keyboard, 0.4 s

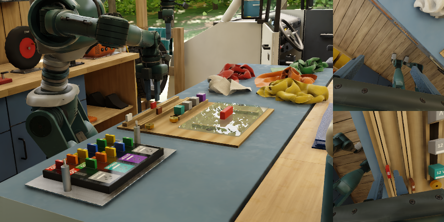R -62 372 1435, 1 100 0, 88 -1 -48, 25. L 4 202 1916, 0 100 0, -3 0 -100, 110. Base. Camera 435, -1 29 96, 100 3 0

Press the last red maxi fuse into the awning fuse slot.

R> f16
